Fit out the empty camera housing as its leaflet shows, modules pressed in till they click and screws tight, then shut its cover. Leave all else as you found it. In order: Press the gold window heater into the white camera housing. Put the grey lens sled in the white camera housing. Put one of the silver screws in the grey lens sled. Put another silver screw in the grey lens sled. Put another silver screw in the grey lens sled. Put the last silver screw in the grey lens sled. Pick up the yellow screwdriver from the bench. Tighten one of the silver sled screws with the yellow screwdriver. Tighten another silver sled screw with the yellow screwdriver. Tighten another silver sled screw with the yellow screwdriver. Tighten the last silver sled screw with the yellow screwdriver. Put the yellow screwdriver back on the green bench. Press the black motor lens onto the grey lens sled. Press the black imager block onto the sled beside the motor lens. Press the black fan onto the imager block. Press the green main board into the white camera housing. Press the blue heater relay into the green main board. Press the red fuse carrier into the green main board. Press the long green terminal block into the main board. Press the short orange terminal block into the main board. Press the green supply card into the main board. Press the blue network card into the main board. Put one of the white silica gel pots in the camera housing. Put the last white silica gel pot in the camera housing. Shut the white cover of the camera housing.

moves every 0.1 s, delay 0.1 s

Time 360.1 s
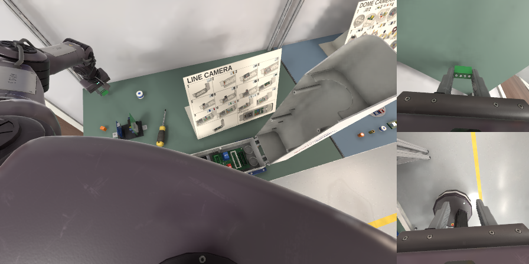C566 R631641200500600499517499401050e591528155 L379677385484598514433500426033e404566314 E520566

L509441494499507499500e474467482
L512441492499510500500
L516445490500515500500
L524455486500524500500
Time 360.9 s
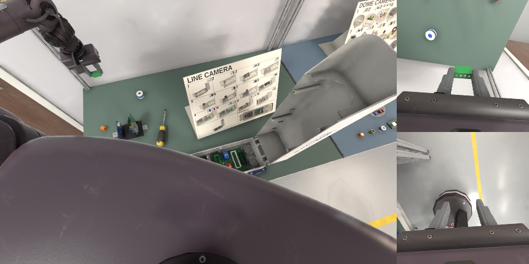C566 R631641200500600499517499401050e591529156 L396637376494598520404500472033e382548294 E520566

L536499479499537500500
L536500478499537499500
L536500478500537499500
L536500477500537500500
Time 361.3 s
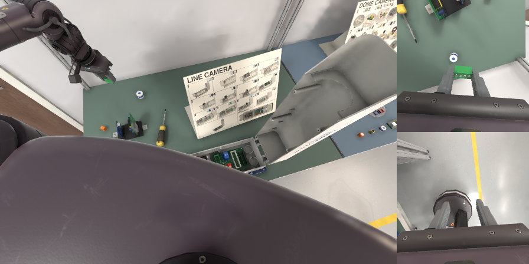C566 R631641200500600499517499401050e591529156 L412636367506598520404500529033e380548288 E520566

L535499477500537500500
L535499477500537500500
L535500477500537500500
L535500477500537500500
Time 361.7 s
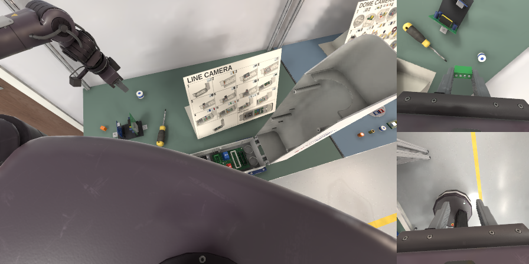C566 R631641201500600499517499401050e591529156 L428636357516598514436499577033e379548288 E520566

L535499477499537499500
L534499477499536499500
Re500501500 L531500478500534500500e509498516
L518500486500521500500
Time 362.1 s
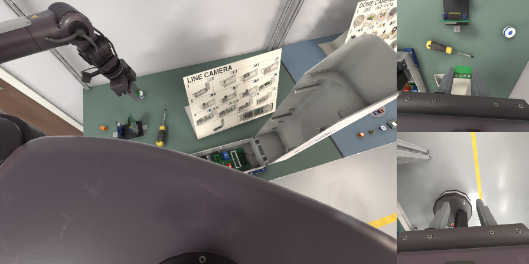C566 R631641201500600499517499401050e591529156 L444636347521598502488500599033e382548293 E520566

L505498496
hold
hold
L499500499
